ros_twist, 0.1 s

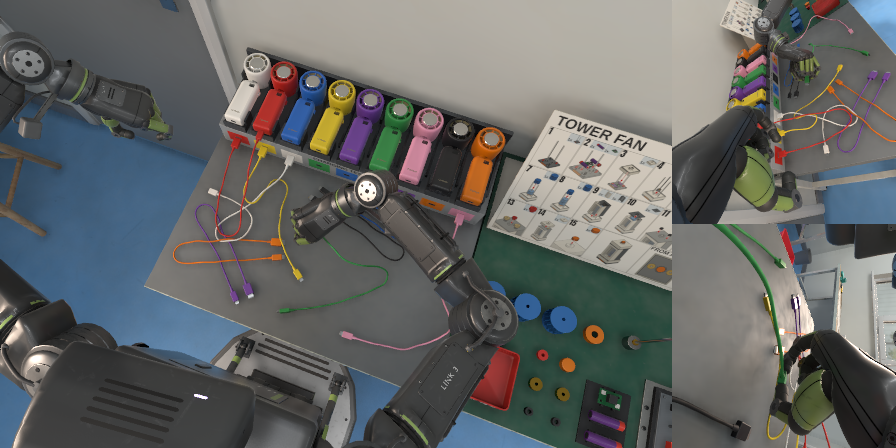R 434 38 42, 23 56 -79, -94 35 -3, 5, tips 18 33 106, 21 60 108, 6 45 63, -10 42 56, -22 42 51. L 432 337 221, 0 -1 -100, -28 96 -1, 26, tips 16 -19 106, 16 -75 107, 6 -44 74, -10 -40 66, -21 -39 59. Base. Camera 167 -133 951, 30 10 -95, 35 -94 1

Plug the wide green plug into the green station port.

right_twist: {linear: {x: -0.021, y: 0.091, z: 0.013}, angular: {x: 0.24, y: -0.16, z: -1.06}}
right_gripper: {position: 0.000}
right_thumb: {thumb_x: 0.000, thumb_y: 0.000, thumb_z: 0.000}
right_index: {index_x: 0.000, index_y: 0.000, index_z: 0.000}
right_middle: {middle_x: 0.000, middle_y: 0.000, middle_z: 0.000}
right_ring: {ring_x: 0.000, ring_y: 0.000, ring_z: 0.000}
right_little: {little_x: 0.000, little_y: 0.000, little_z: 0.000}
left_twist: {linear: {x: 0.000, y: 0.000, z: 0.000}, angular: {x: 0.00, y: 0.00, z: 0.00}}
left_gripper: {position: 0.026}
left_thumb: {thumb_x: 0.000, thumb_y: 0.000, thumb_z: 0.000}
left_index: {index_x: 0.000, index_y: 0.000, index_z: 0.000}
left_middle: {middle_x: 0.000, middle_y: 0.000, middle_z: 0.000}
left_ring: {ring_x: 0.000, ring_y: 0.000, ring_z: 0.000}
left_little: {little_x: 0.000, little_y: 0.000, little_z: 0.000}
cmd_vel: {linear: {x: 0.000, y: 0.000}, angular: {z: 0.00}}
